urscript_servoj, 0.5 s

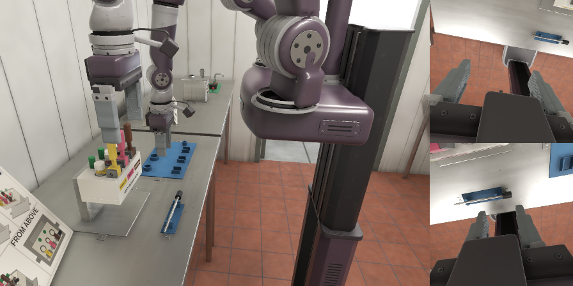R joints -28 53 8 110 -2 9 30, 381 -23 214, 0 -1 -100, 0 -100 1, 45. L joints 21 7 18 118 1 38 -22, 349 300 427, 0 -1 -100, 0 -100 1, 94. Torso joints 974. Base. Camera 135 756 624, 10 -89 -44, -99 -12 2
servoj([-0.4805, 0.9279, 0.1343, 1.9199, -0.0353, 0.1599, 0.5155]) # right
rq_move(133) # right
servoj([0.3700, 0.1157, 0.3152, 2.0547, 0.0088, 0.6595, -0.3776]) # left
rq_move(0) # left
set_torso([0.974])
set_base([0.000, 0.000, 0.0000])

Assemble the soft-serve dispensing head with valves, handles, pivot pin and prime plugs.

servoj([-0.5007, 0.9266, 0.1658, 1.9538, -0.0359, 0.0992, 0.5365]) # right
